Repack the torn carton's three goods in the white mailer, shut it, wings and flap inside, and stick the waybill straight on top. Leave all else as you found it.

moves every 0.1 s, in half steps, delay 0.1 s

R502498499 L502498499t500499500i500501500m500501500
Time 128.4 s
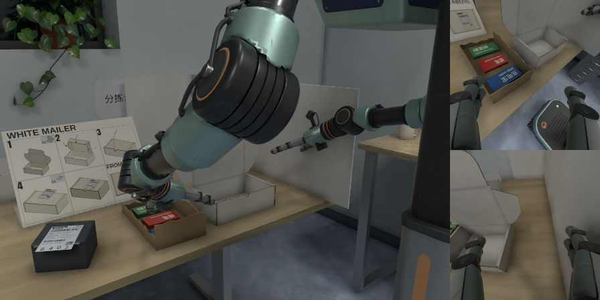C515 R554580538438551560573508568126t500425646i512574647m488574647e635525442 L473590450519560578598487486126t500575645i512426647m488426647e507513354

R506508484494498499500 L499498498498502501500t500497501i500502501m500502501
R515522460489494498500 L495500496497504502500t500492503i500506502m500506502
R526534436483490496500 L492502495496506505500t500496500i500502500m500502500
R534540419480486494500 L490502492496508505500t500488504i500510503m500510503
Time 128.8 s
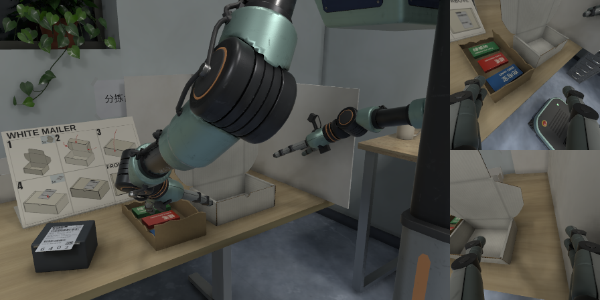C515 R558586528437557552570513571126t500425646i512574647m488574647e637523439 L472591449520562576598489483122t500569647i512430648m488430648e506513355

R545542410479486492500 L486502490494510506500t500501498i500501499m500501499
R553540412479488492500 L483502487493512507500t500499498i500503499m500503499
R562538411480490491500 L479502485491514508500t500495497i500507498m500507498
R566532413483492492500 L477502482491514508500t500492499i500508499m500508499
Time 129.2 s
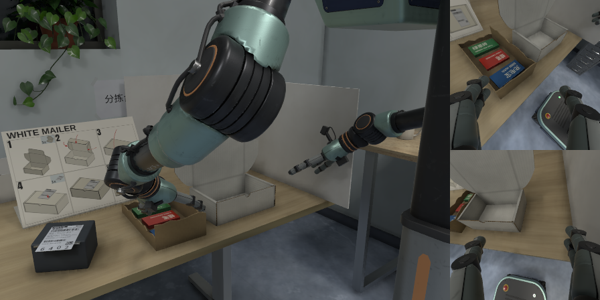C515 R567594511436567539565519574126t500425646i512574647m488574647e646517431 L468592446523566571597492476114t500566646i512435647m488435647e502513356

R568530417485494491500 L477502482491516508500t500491499i500510499m500510499
R571528422488496489500 L477502482491516508500t500492500i500510500m500510500
R580526428493498485500 L475500480490516506500t500494500i500511500m500511500
R586522441498498482500 L477500482490516506500t500494500i500510500m500510500
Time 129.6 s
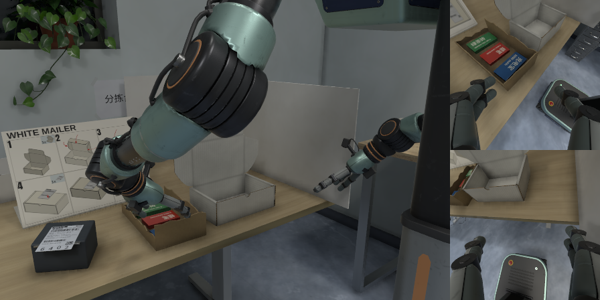C515 R584600492442576531565519574126t500425646i512574647m488574647e654509424 L462593441528573563593495464089t500555646i512449647m488449647e498511358

R591522468506496480500 L477500479491516508500t500494500i500510500m500510500
R596522506513494480500 L477498479493516507500t500493500i500504500m500504500
R593518543519492481500 L477500479493516507500t500492500i500505500m500505500
R586512569521490484500 L477498482491516508500t500499500
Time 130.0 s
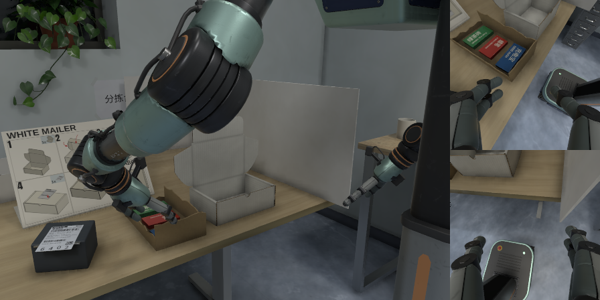C515 R601604492451580535563505577126t500425646i512574647m488574647e666503427 L458593437531577556589498454076t500548646i512455647m488455647e493510359

R574508583521488489500 L477500482490516506500t500492500i500511499m500511499
R565504591522488491500 L477500482492516505500t500499500i500501500m500501500
R557498597523488492500 L477500479493516507500t500496500
R549492599522488493500 L477498479491516508500
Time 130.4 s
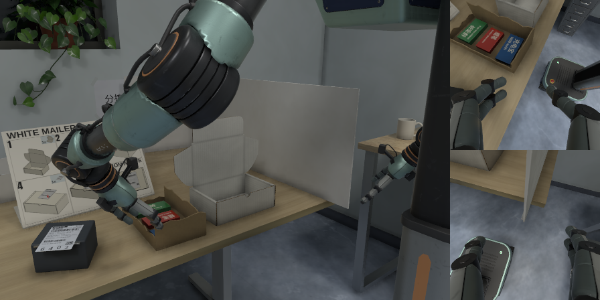C515 R616605511453577543555488582126t500425646i512574647m488574647e679503444 L453593433533582548583499444067t500544646i512460647m488460647e490510362

R537486602522490493500 L479500478491516508500
R523484604521492496500 L477500479491514508500
R502480603521494499500 L477500479491514508500
R482476602519494500500 L477498479491516508500
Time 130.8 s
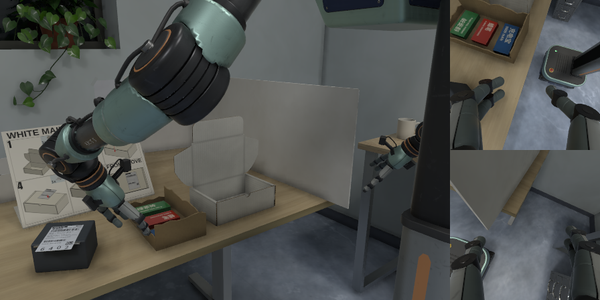C515 R620600536452571552549473583126t500425646i512574647m488574647e684503459 L447593428532587537576500435068t500543646i512458647m488458647e487509364

R461474596515496502500 L480498480491516508500
R447472593513496501500 L480500480490514506500
R439472586513498501500 L482500483490512506500
R433472585511498502500 L484498486493512507500
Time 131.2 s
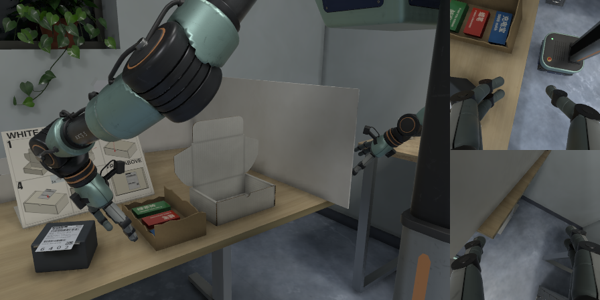C515 R611595553450566556547466582126t500425646i512574647m488574647e678509469 L443594424531590529569499428068t500543646i512458647m488458647e485509366

R428472581512500504500 L487498487494510506500
R427470579512498504500 L490498488494508506500
R437474566509498504500 L492500491495506503500
R453478549508500502500 L496500493495506503500
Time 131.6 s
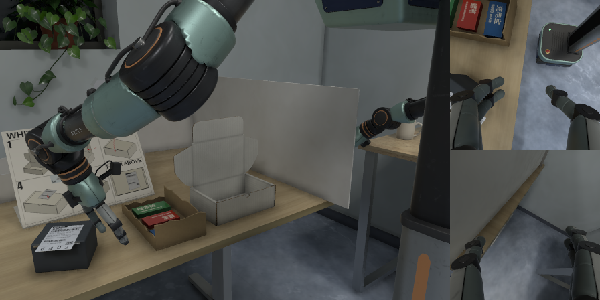C515 R595589571447559561547461579126t500425646i512574647m488574647e667518476 L440594422530593523564498423068t500543646i512458647m488458647e484508367

R471488528506500501500 L500498496
R489492512
hold
L502498499
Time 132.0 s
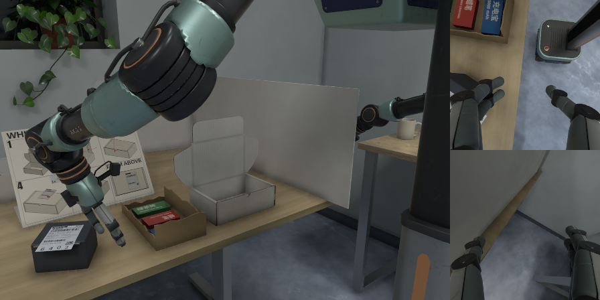C515 R592587574447558562547459578126t500425646i512574647m488574647e664520478 L440594421529593522563498423068t500543646i512458647m488458647e484508367

hold
R502500499
hold
hold
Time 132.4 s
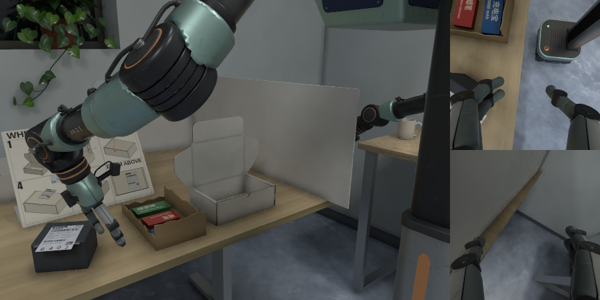C515 R592588574447558562547459578126t500425646i512574647m488574647e663520478 L440594421529593522564498423068t500543646i512458647m488458647e484508368

hold
hold
B505495500
B513487499
B522477498
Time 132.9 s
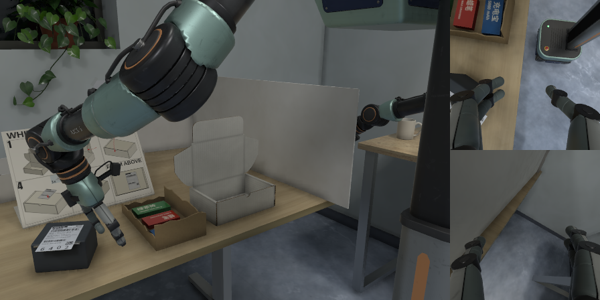C515 R593587576447558562547459578126t500425646i512574647m488574647e664520481 L440594423529593522563499423068t500543646i512458647m488458647e484508371

L504496510 B529469498
B536462498
B542457497
B544454496
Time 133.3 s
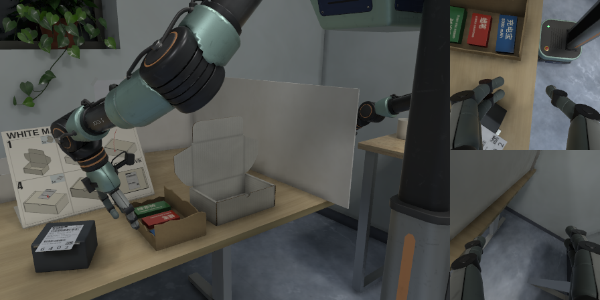C515 R598588598448558562548459578126t500425646i512574647m488574647e668520501 L444594446529593522563498422068t500543646i512458647m488458647e487508392

B546451496
B545453497
B544454497
B540458497
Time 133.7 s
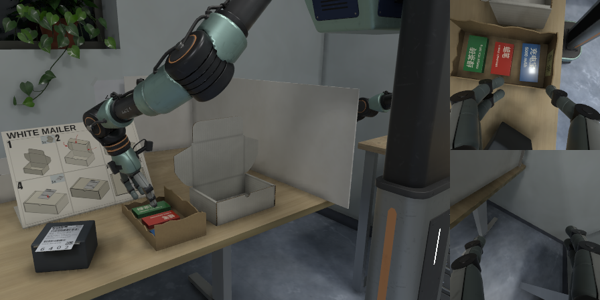C515 R604588628448558563548459577126t500425646i512574647m488574647e673520527 L449594478530593521562498422068t500543646i512458647m488458647e491508420

B536462497
B530469498
B522477498
B512487499
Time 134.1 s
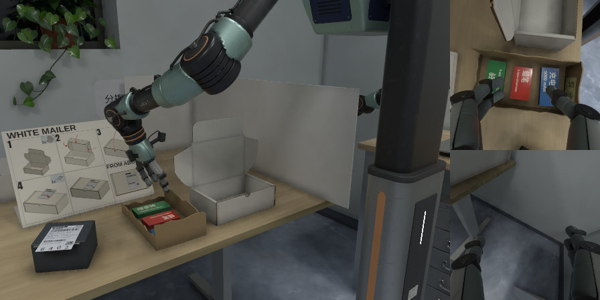C515 R609588645449558563549460577126t500425646i512574647m488574647e677519545 L453594496530593521562498421068t500543646i512458647m488458647e495508439

hold
hold
hold
hold
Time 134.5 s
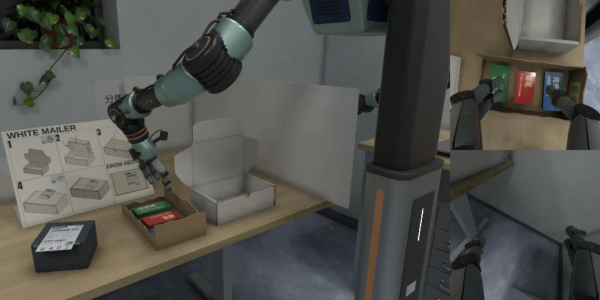C515 R609587643449558563549459577126t500425646i512574647m488574647e678519546 L453594495530593521562498421068t500543646i512458647m488458647e495508440

hold
hold
hold
hold
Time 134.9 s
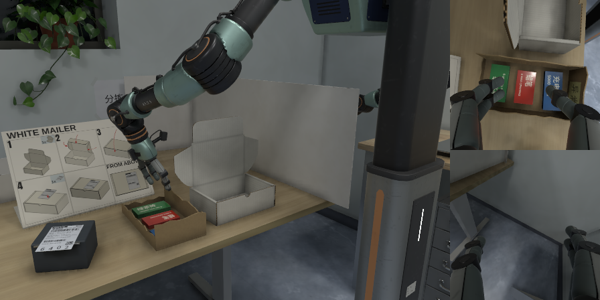C515 R609588645449558563549459577126t500425646i512574647m488574647e677520547 L453594496530593521562498421068t500543646i512458647m488458647e495508441

hold
hold
L493518488502508499500
L486538478503514501500
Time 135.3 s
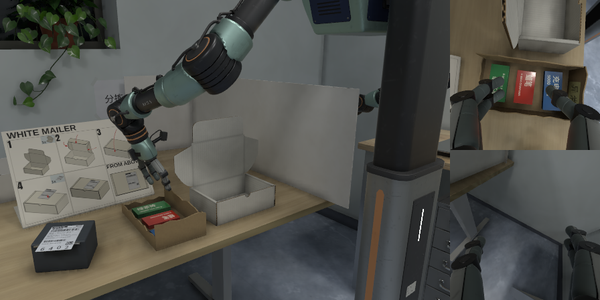C515 R609588644449558563549459577126t500425646i512574647m488574647e677520547 L451597494531593521559499419068t500543646i512458647m488458647e495509442

L492548484494512513500
L501548494485506529500
L511548502478502536500
L514546508478500536500
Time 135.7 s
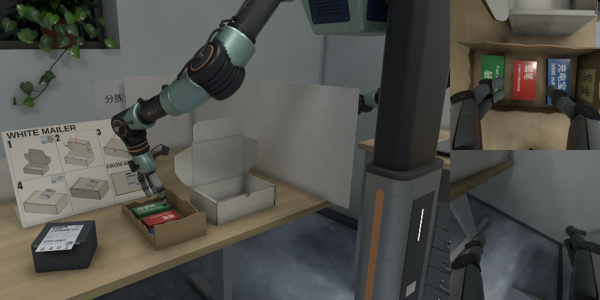C515 R608588644449558563549459577126t500425646i512574647m488574647e677520547 L451606493516598511555500417068t500543646i512458647m488458647e500514445

L511544507484500527500
L508544505490500518500
L504540502
L503538501498500504500
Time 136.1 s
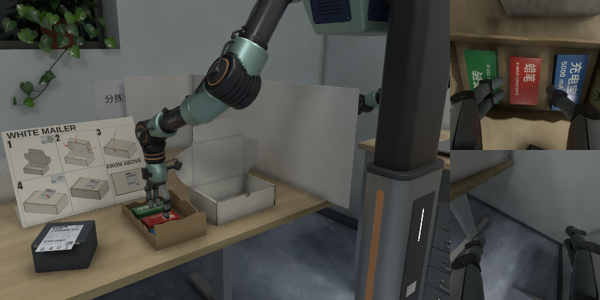C515 R609588644449558563549459577126t500425646i512574647m488574647e677520547 L452617494502600503555501416068t500543646i512458647m488458647e506519449

L499528498
L501522497
L502510499
hold
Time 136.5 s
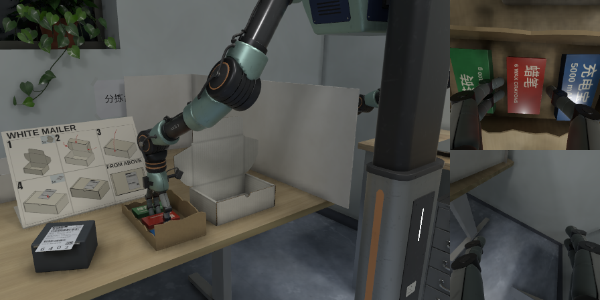C515 R609588644449558563549459577126t500425646i512574647m488574647e677520547 L452621494502600502555501416068t500543646i512458647m488458647e506520453

hold
Lt500496500i500504500m500504500
Lt500489500i500511500m500511500
Lt500494500i500505500m500505500
Lt500488498i500509499m500510499
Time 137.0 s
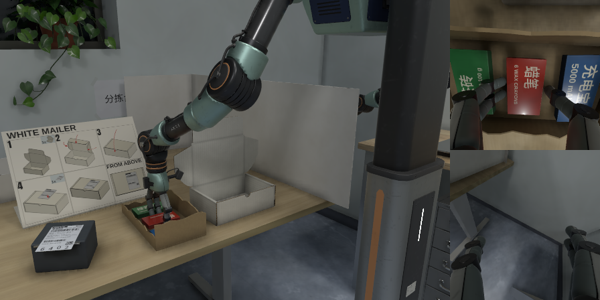C515 R609588644449558563549459577126t500425646i512574647m488574647e677520547 L452621494502600502555501416056t500538646i512464647m488464647e506520453

L502496499t500484497i500512498m500512498
L502480499
L499458498502500499500t500484497i500514498m500513498
L500442496505500492500m500514498
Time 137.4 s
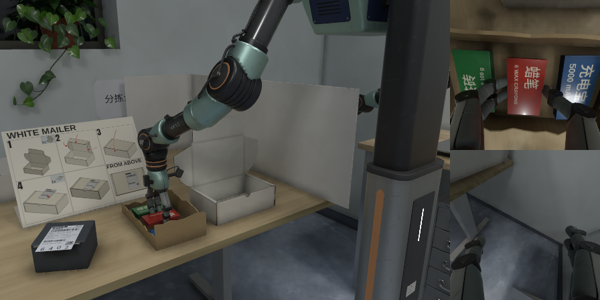C515 R609588644449558563549459577126t500425646i512574647m488574647e677520547 L452615494502600503555501416053t500535645i512466647m488465647e506519450

L500434496509500485500
L498428497518500472500m500513498
L501426494522498464500
L521432484520488468500
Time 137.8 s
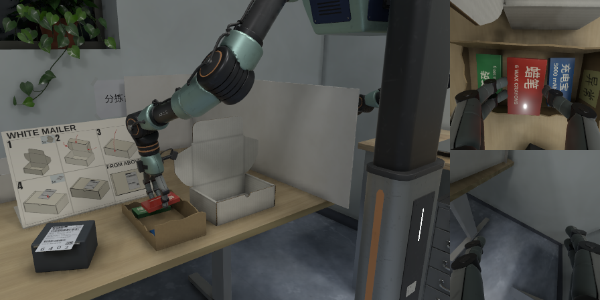C515 R609588644449558563549459577126t500425646i512574647m488574647e677520547 L452602493519597513556500417053t500535645i512466647m488466647e499512442

L551446475512478478500
L580460477502464489500
L601466488497456495500
L608470510496452500500
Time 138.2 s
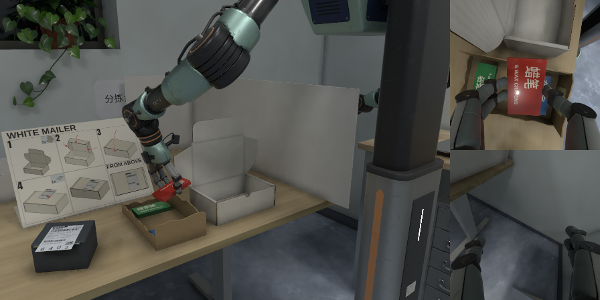C515 R609587644449558563549459577126t500425646i512574647m488574647e677520547 L470593490523595522576497435053t500535645i512466647m488466647e500501424

L606474532498450501500
L593484550502450503500
L583492556505450504500
L575496554507450503500
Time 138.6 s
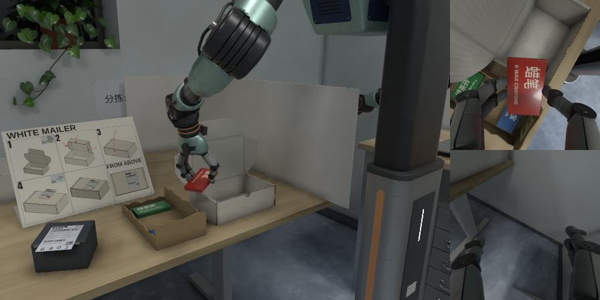C515 R609588644449558563549459577126t500425646i512574647m488574647e677520547 L489590500511595530594500467053t500535645i512466647m488466647e511501416

L570498550509450504500
L560498542512452504500
L553496535514452503500
L544494529514452503500
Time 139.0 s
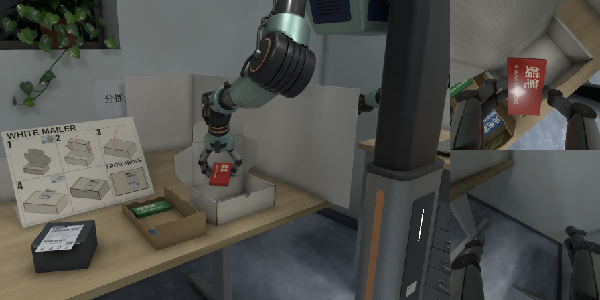C515 R609588644449558563549459577126t500425646i512574647m488574647e677520547 L501589509496592539600503502053t500535645i512466647m488466647e532510417

L534492524511452502500
L529496520510452501500
L523500518509452499500
L520510516502452496500
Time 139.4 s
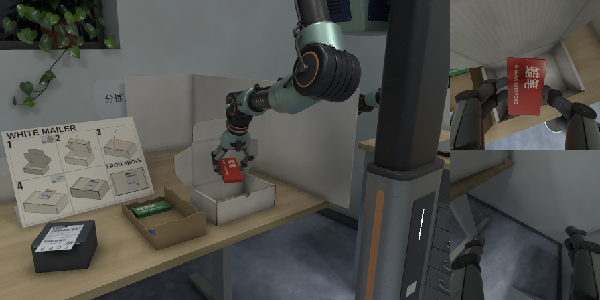C515 R609588644449558563549459577126t500425646i512574647m488574647e677520547 L506589512483590541595503532053t500535645i512466647m488466647e553513422

L516518521500454496500
L512522519500464496500
L509522514500474496500
L504514507499486498500
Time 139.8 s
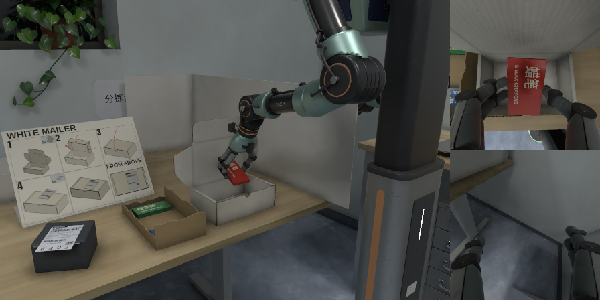C515 R609588644449558563549459577126t500425646i512574647m488574647e677520547 L508593516476590535582500557053t500535645i512466647m488466647e566517433

L501504502
hold
hold
hold
hold
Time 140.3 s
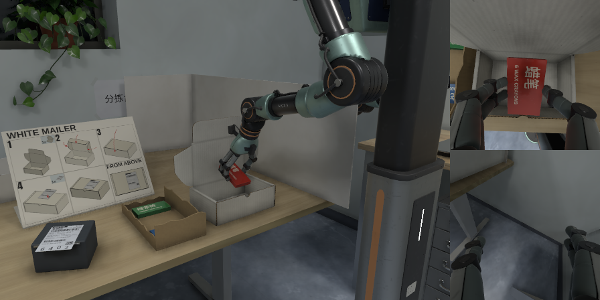C515 R609588644449558563549459577126t500425646i512574647m488574647e677520547 L508594516475590534581500558053t500535645i512466647m488466647e567517435

L496500498
hold
hold
hold
L498510504491500494500
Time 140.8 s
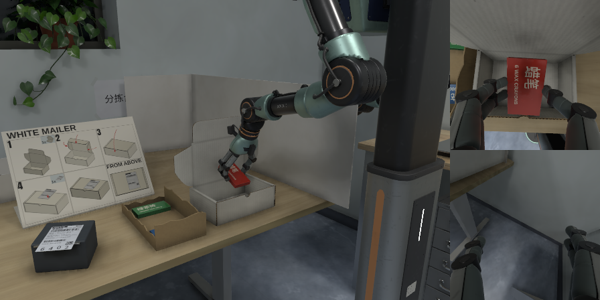C515 R609588644449558563549459577126t500425646i512574647m488574647e677520547 L508594516475590534581500558053t500535645i512466647m488466647e566517434

L494524509483500487500
L491538513479500482500
L491548513479500482500
L493550507483500487500
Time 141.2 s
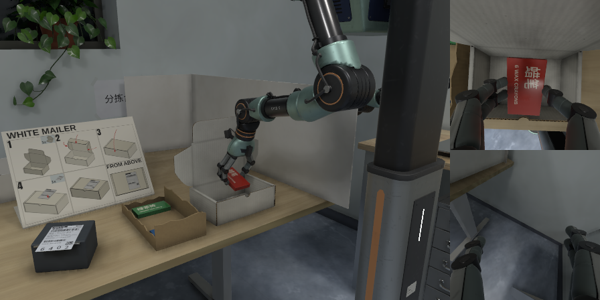C515 R609588644449558563549459577126t500425646i512574647m488574647e677520547 L507602518485596522581500558053t500535645i512466647m488466647e560523444

L497550502490500492500
L500550500495500496500
L500550500496500498500
L500546500496500498500
